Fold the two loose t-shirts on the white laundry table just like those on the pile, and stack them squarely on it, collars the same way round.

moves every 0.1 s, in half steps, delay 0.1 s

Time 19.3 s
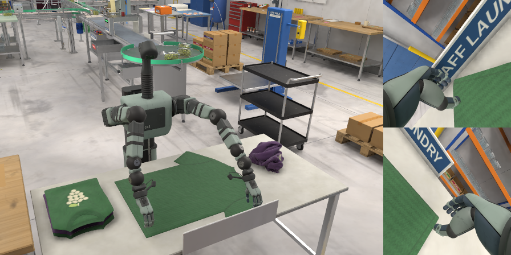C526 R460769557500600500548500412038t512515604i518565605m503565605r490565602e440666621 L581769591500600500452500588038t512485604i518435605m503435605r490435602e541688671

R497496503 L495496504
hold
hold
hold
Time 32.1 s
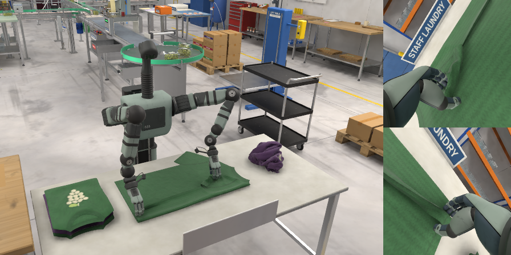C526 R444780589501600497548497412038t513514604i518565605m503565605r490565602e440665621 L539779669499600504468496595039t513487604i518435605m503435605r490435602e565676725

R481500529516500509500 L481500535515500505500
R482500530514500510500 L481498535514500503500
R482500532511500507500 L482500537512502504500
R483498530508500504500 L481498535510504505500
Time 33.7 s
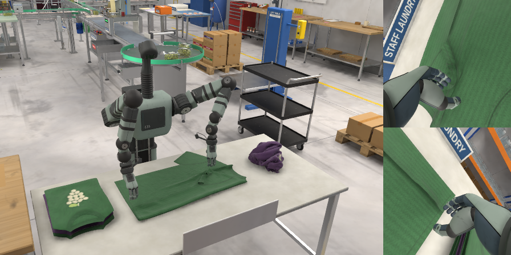C526 R435767606491598515547518414038t513514604i518565605m503565605r490565602e436649629 L534768688494593537486463592039t513486604i518435605m503435605r490435602e560661731

hold
hold
hold
hold
L507498495497496499500
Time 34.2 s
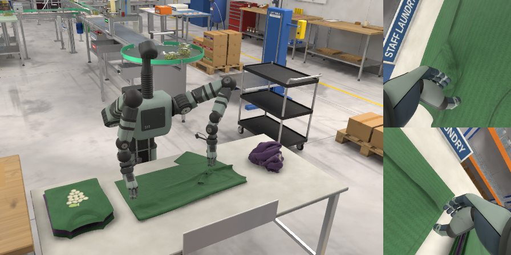C526 R435767606491598515547518414038t513514604i518565605m503565605r490565602e436648630 L534768688494593537486463592039t513486604i518435605m503435605r490435602e560661731

L520498486493494498500
L537498473488490496500
L549500467485486495500
L554500463483484496500
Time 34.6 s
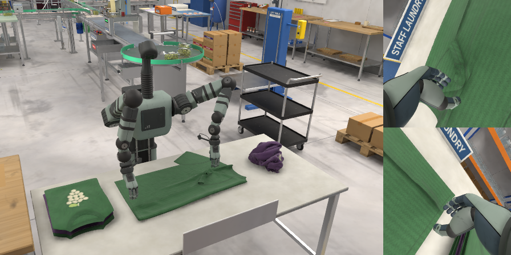C526 R435767606491598515547518414038t513514604i518565605m503565605r490565602e436648630 L540768684494595531480469593039t513486604i518435605m503435605r490435602e560662734

L554500463483484494500
L554500461481484494500e508528521
L552502461480482493500e510532520
L551504464480482493500
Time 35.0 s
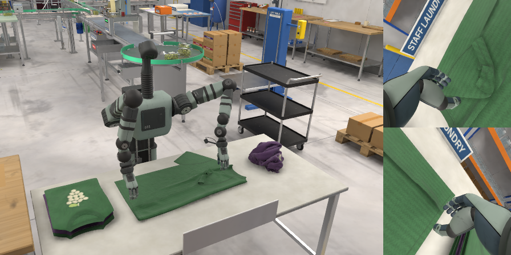C526 R435767605491598515547518414038t513514604i518565605m503565605r490565602e436649630 L552768675494598518469482593039t513486604i518435605m503435605r490435602e561667738

L549508465483482494500
L546518463485486495500
L544528464489490493500
L537538469490490495500
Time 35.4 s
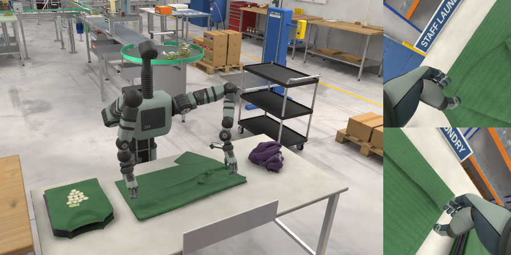C526 R435767606491598515547518414038t513514604i518565605m503565605r490565602e436648630 L562771667497600505457494590039t513486604i518435605m503435605r490435602e563673739

L531544474490490495500
L516542485494492496500
L503534497
L496518501
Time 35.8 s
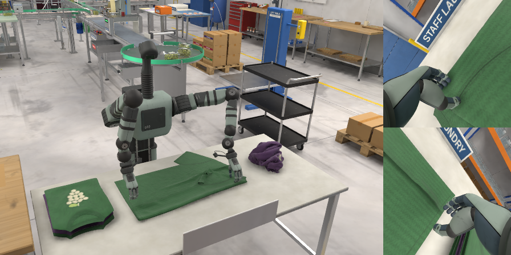C526 R435767605491598515547518414038t513514604i518565605m503565605r490565602e436649630 L568780662500600501452499588039t513486604i518435605m503435605r490435602e565678731

hold
hold
Lm500500501
hold
L500504500
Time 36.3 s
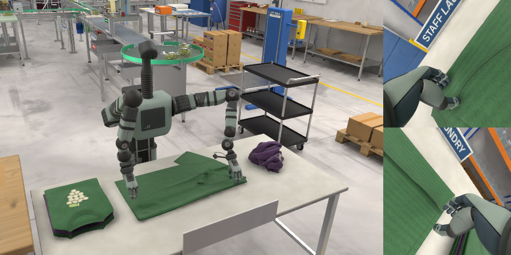C526 R435767606491598515547518414038t513514604i518565605m503565605r490565602e436649630 L568781661500600500452500588038t512486604i518436605m503436605r490435602e566680730

L502504495i500499501
L505502490t501499501
L508502486
L509504484m501498501
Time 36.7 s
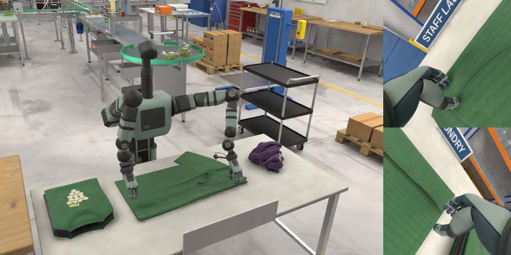C526 R434767606491598515547518414038t513514604i518565605m503565605r490565602e436649630 L569781660500600500452500588038t512487605i518437606m503437605r490435602e566679728

L509504484i500497500m501497501
L507502485
L509502484500500500500
L508504486t500498499
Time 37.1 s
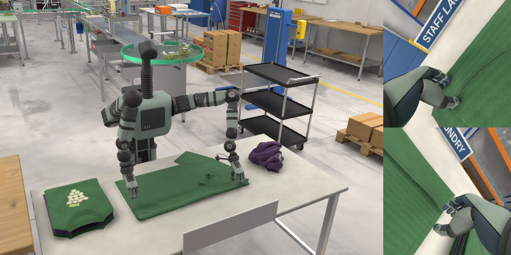C526 R434767606491598515547518414038t513514604i518565605m503565605r490565602e436649630 L571781656500600500452500588039t513487605i518436605m504436606r490435602e566679724

L505500492i500498500
L501488497m499498500
L498472501
L488452502500506500500
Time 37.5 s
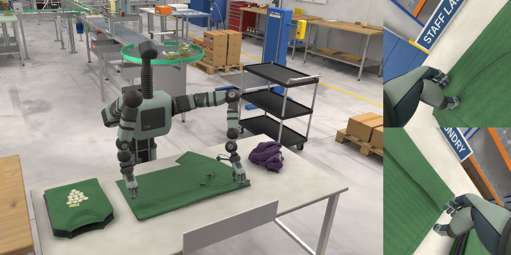C526 R435767605491598515547518414038t513514604i518565605m503565605r490565602e436649630 L573780654500600500452500588038t513485604i518434605m504434606r490435602e565678722

L474440505500514500500t500501500i500501500m500501500e494474536
L457442510500516500500
L444450510500514500500
L438454511500514500500i500501500
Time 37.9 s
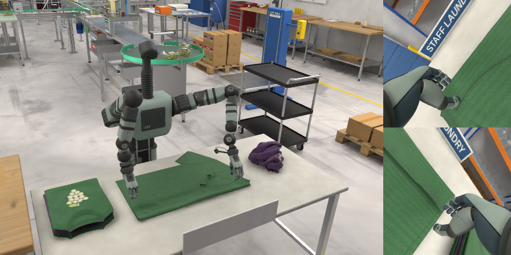C526 R435767606491598515547518414038t513514604i518565605m503565605r490565602e436648630 L566769655500600499460501591038t513485604i518435605m503435606r490435602e564673730

L439458508502512499500
L450466508502510499500
L463476505
L480486503
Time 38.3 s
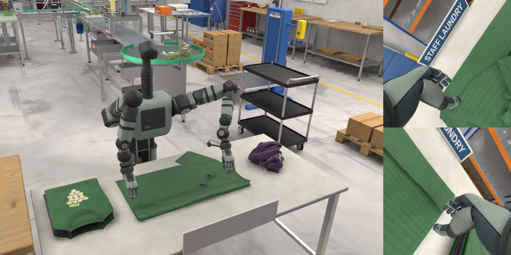C526 R435767605491598515547518414038t513514604i518565605m503565605r490565602e436648630 L555761656500600500467500594038t513486604i518435605m503435606r490435602e562668733

L493494503500502500500
hold
hold
hold
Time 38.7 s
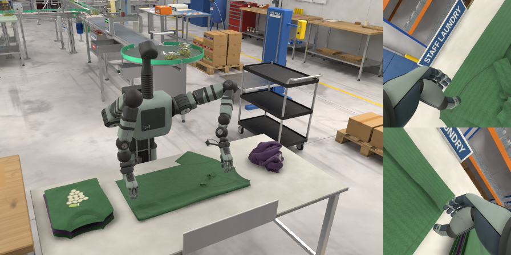C526 R435767606491598515547518414038t513514604i518565605m503565605r490565602e436648630 L554760657500600500468500595038t513486604i518435605m503435606r490435602e562667734

hold
L496498500
hold
L497498499
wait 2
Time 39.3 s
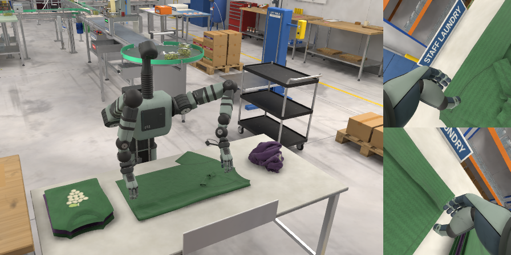C526 R435767606491598515547518414038t513514604i518565605m503565605r490565602e436648630 L554760657500600500468500595038t513486604i518435605m503435606r490435602e562667733

hold
B497500500
B489500500
B476501500
B463501500
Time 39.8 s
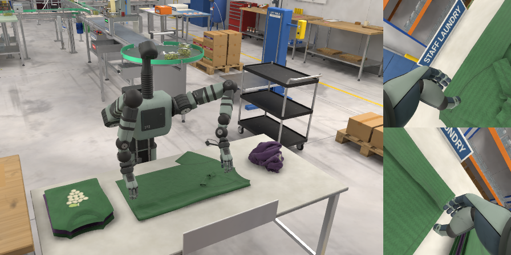C526 R434768606491598516547518414038t513514604i518565605m503565605r490565602e435648631 L553760657500600500468500595038t513486604i518435605m503435606r490435602e561667735

B451502500
B443502500
B437502500
B435501500
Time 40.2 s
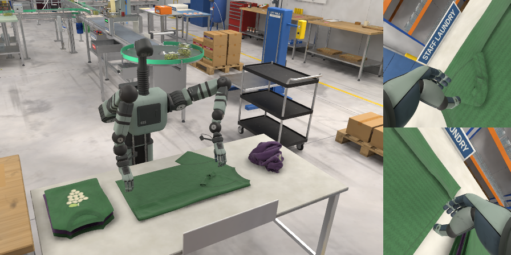C526 R425767624491598515547517414038t513514604i518565605m503565605r490565602e426648649 L544760675500600500468500595038t513486604i518435605m503435606r490435602e553667752

R499502496 B435502500
B438502500
B443502500
B450501500
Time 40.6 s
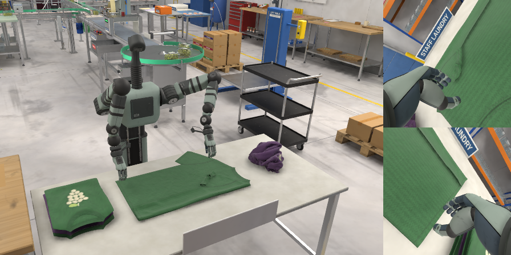C526 R413767649491598515547517414038t513514604i518565605m503565605r490565602e414649673 L532760700500600500468500595038t513486604i518435605m503435606r490435602e540667776

B459501500
B471501500
B483501500
hold
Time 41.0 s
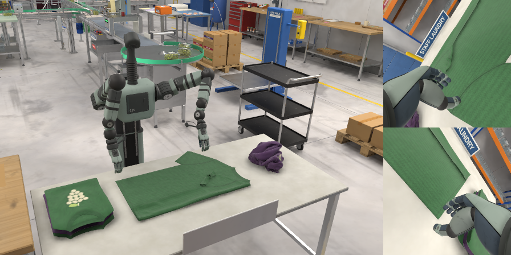C526 R405767665491599515547517413038t513514604i518565605m503565605r490565602e406649689 L524760716500600500468500595038t513486604i518435605m503435606r490435602e532667792

hold
hold
hold
hold
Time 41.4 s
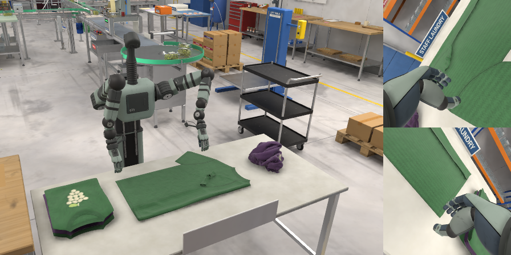C526 R405768665491598516547518414038t513514604i518565605m503565605r490565602e406649690 L524760716500600500468500595038t513486604i518435605m503435606r490435602e532667793

hold
hold
hold
hold
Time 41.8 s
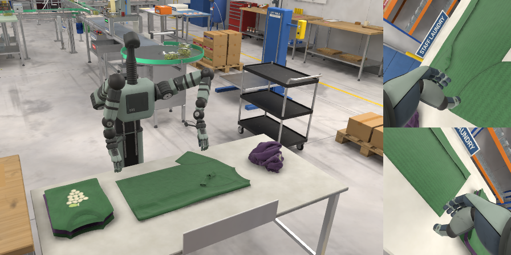C526 R404767666491598515547517414038t513514604i518565605m503565605r490565602e406648690 L523760717500600500468500595038t513486604i518435605m503435606r490435602e532667793

hold
R499500498t500501500i500498500m500499500r500499500 L491500510t500499500i500502500m500502500r500501500
R502502493497500499500i500499500m500499500r500497500 L484504519i500501500m500501500r500503500
R505504485495500498500t500508499i500495499m500498499 L474510527503502501500t500491499i500505499m500503499
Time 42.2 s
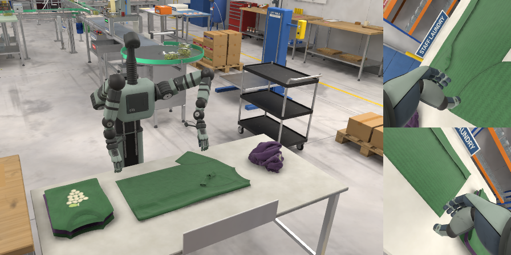C526 R404768665491598515547518414038t513514604i518565605m503565605r490565602e406649690 L523760717500600500468500595038t513486604i518436605m503435606r490435602e532667794

R508506482494500496500t500501500i500498500m500499500r500499500 L468514533t500499500i500502500m500502500r500501500
R507508480494500496500t500502500i500498500r500499500 L467514538503504501500t500498500i500502500r500501500
R507510480494500496500t500511498i500494499m500496500 L467516538503504501500t501491498i500506499m500504499
R507510480492500496500t500500501i500499500m500499500 L467518538503504501500t500501501i500501500m500501500
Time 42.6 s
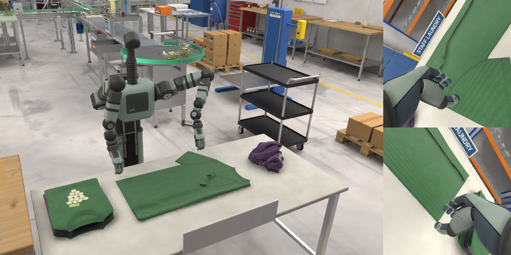C526 R406769662493599512547513413032t513518604i518561605m503563605r490563602e406651689 L518763724499600502470498595031t513482604i518439605m503438605r490437602e532670798

R506510483492500495500t500502500i500498500m500499500 L467520536504504500500t500502501i500499500
R507514485492500495500t500494501i500503501 L468524535
R505518485492500495500 L471530532502502499500e506542528
R504522488492500496500 L474534529497502499500e504562544
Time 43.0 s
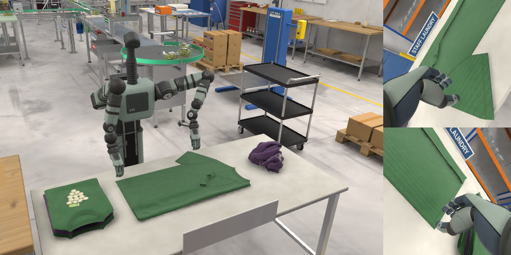C526 R409771658497600506548507412027t513521604i518559605m503562605r490562602e406654686 L511768731499600504472496596030t513482605i518440605m503439605r490438602e533674802

R503524490492500496500 L478538527493502498500e497568550
R502530495494500496500 L482542520e495566543
R499536496495500498500 L489544511496500500500e492568535
R497536499497500499500 L496538506e495548521
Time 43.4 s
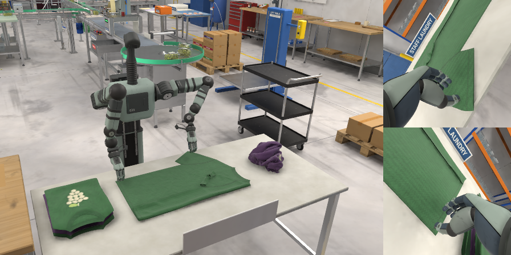C526 R410777655500600501548501412031t513518604i518561606m503562605r490562602e407661682 L507776736500600501473499596031t513482605i518439605m503439605r490438602e533688811

R498528501 L499526503e499524503
R498514501 L499512503499500498500
L498504501
Ri500501500
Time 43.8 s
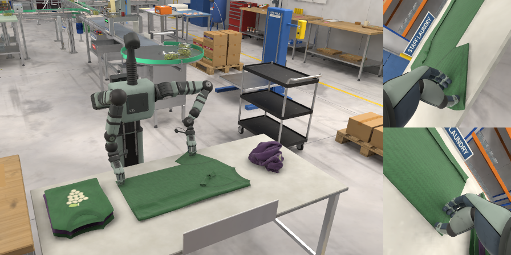C526 R410782655500600500548500412031t513518604i518560605m503561605r490562602e408666680 L507782737500600500473500596030t513482605i518439605m503440605r490438602e532695813

Rm500500501
Rt500502500i500498500m500499500r500499500 Lt500497499i500501500m500501500r500501500
Rt500505500i500496500m500496500r500495500 Lt500494499i500504500m500504500r500504500
R499504498m500495500 L500502500t500494500
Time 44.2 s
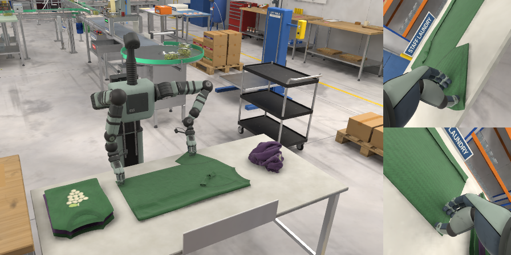C526 R410782655500600499548499412030t513518604i518560605m503561605r490561602e408666680 L507782737500600500473500596029t513482604i517440605m503440605r490438602e532694812

R499504498t500504500i500495500r500495500 L499502498m500504500r500504500
R499502498t500504500i500495500m500496500r500495500 L499502498t500497500i500504500m500504500r500504500
R499502498t500504500i500496500m500496500r500495500 L499502498t500496500m500504500r500504500
R499504498t500504500i500495500m500496500r500495500 L501502497t500495500i500504501m500504501r500504500
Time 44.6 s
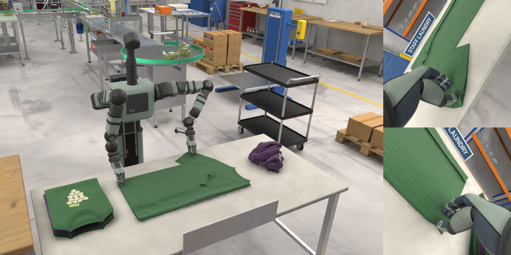C526 R411782654500600499548499412019t513523604i518555605m503556605r490555602e408666680 L507782736500600500473500596020t512478604i517444605m503445605r490444602e533693810

R499504498t500504500i500495500m500496500r500495500 L501502497i500504500m500504500r500504500
Rt500504500i500495500m500496500r500495500 Lt500495500i500504500m500504500r500504500
R497504499t500504500i500495500m500496500r500495500 L499504498t500495500i500505500m500505500r500504500
R499504498t499505500i500495500m500496500r500495500 L501502497t500495500r500504500
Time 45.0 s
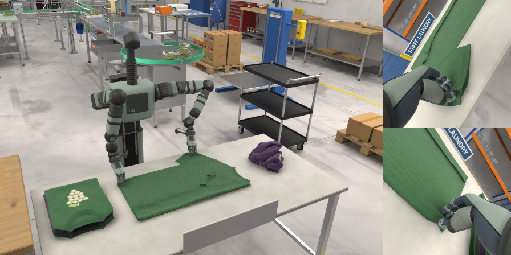C526 R411782653500600499548499412010t513527605i518549605m503551605r490549602e408666680 L507782735500600500473500596011t512473605i517449605m503450605r490448602e534692808

R499504498t499505500i500495500m500496500r500495500 L501502497t501495500i500504500m500505500r500504500
R499504498t500505500i500495500m500496500r500495500 L501504497t500494500i500505500m500505500r500504500
Rt500506499i500495499m500496500r500495500 Lt500494500i500505500m500505500r500504500
Rt500507499i500494499m500495500r500495500 Lt500494500i500505500m500505500r500504500
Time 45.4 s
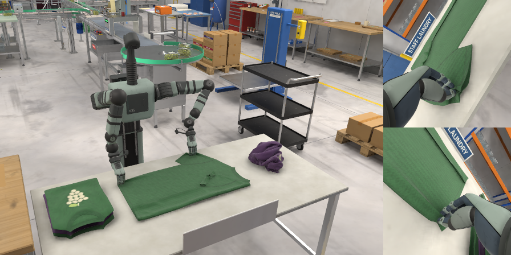C526 R412782652500600500548499412003t513530605i518544606m503546605r490543602e408666680 L508782734500600500473501596001t512468605i517455605m503455605r490453602e534691806

Rt500503499i500497499m500495500r500496500 Lt500493499i500506499m500506500r500504500
Ri500499500m500495500 Lt500497499i500506498m500506499r500505500
Rm500494500 Lt502484494i499507497m500504497r500506500
Rt500511497i499495499m500498499 Lt503472489i499512495m501507496
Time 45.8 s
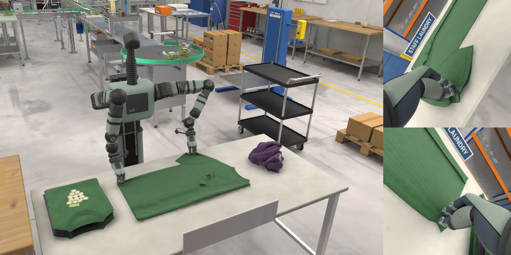C526 R412782652500600500548499412002t513529606i518543606m503543606r490539602e408666680 L508782733500600499473501596000t512468606i518460605m503458606r489458602e534690805

Rt502523491i499489495m501496496 Lt505463482i498515492m501510494
Rt504534484i498482492m501493495
Rt504536482i498481491m501491495 Li500517491m500511494
hold
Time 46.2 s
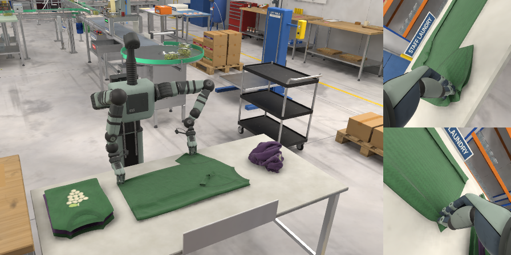C526 R412782652500600500548500412000t513530605i518543606m504542605r490539602e408666680 L508782734501600499473501596000t513465606i518460605m507456606r490462602e534690806

R496504501 L497504503
Ri498481490
R496502501 L496500501
R496498501 L496490501503500503500e500496504
R498492501503500501500 L499474498506498504500
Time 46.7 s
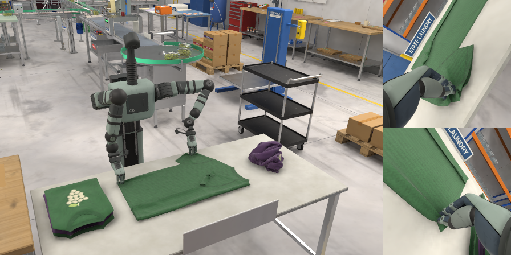C526 R411782652500600500548500412000t513531605i518544606m505543605r490539602e408666680 L508782734501600500473501596000t513465606i518460605m507456606r490462602e534690806

R499484498503500501500 L502456493508498504500
R499478498503500501500 L503446490509498501500
R499476496503500501500 L507442489511496500500
R500478494503500501500 L510444486511496502500
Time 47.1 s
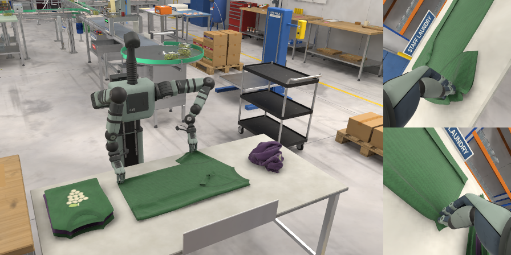C526 R412779652499600501548502412000t513532605i518544606m505543606r490539602e408663681 L508774732498600505472495596000t513464605i518460605m507456607r490462602e534684804

R502478493503500501500 L512446481511496502500
R504480492504500500500 L512448476510496503500
R503482490504500500500 L515452471510496503500
R504484488503500501500 L517456466510496503500
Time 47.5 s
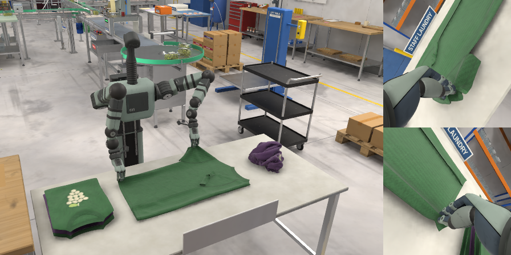C526 R413775650498600504548504412000t513532605i518544606m505543606r490539602e407659683 L511763728496599512469487594000t513464605i518460605m507456607r490462602e533669795

R504484488503500501500 L518458463507496502500
R504486488503500503500 L518460463507498502500
R505486485 L519464461507498502500
R507486485503500501500 L521466458505498502500
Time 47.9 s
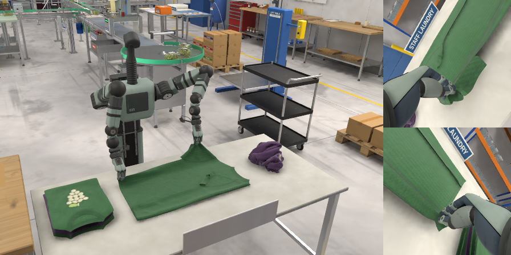C526 R414772648497600506548507412000t513532605i518544606m505543606r490539602e407656685 L515754721494598518468481593000t513464605i518460605m507456607r490462602e529660788

R505488485503500501500 L521470458505496502500
R505490485503500501500 L519474461
R503492490 L516480468504498500500
R502494493 L511486479
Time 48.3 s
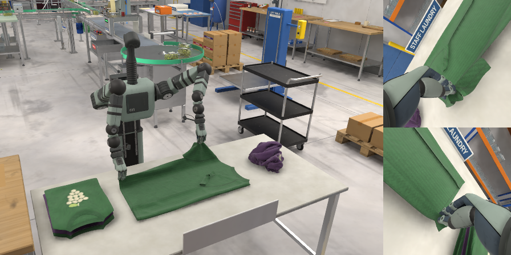C526 R415770645496600508548509413000t513532605i518544606m505543606r490539602e407654686 L519748712492597522466477591000t513464605i518460605m507456607r490462602e526655780

hold
hold
L496498501
L498498501
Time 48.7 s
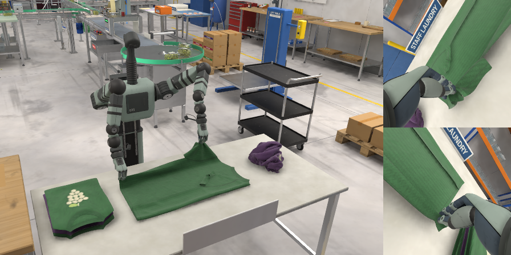C526 R416769643496600508548509413000t513532605i518544606m505543606r490539602e407654686 L521746709491597523466476591000t513464605i518460605m507456607r490462602e525654778

hold
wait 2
L499500503
hold
hold
